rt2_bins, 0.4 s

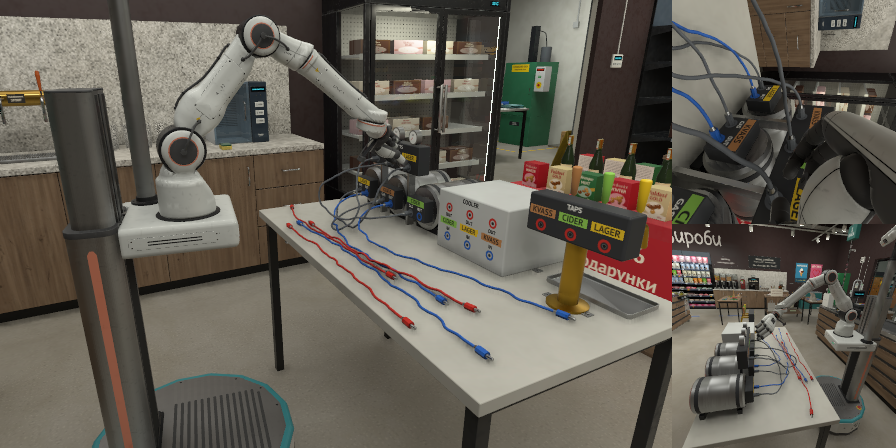R 796 223 1047, 78 9 -62, -12 99 0, 13, tips 24 42 154, 24 91 156, 9 62 105, -14 57 94, -30 55 84. Base. Camera 108 -1267 1362, 27 91 -32, 96 -29 -1

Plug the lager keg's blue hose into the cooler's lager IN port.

0 111 58 116 129 128 80 229 128 128 128 128 128 128 128 128 128 128 128 128 128 128 128 128 128 128
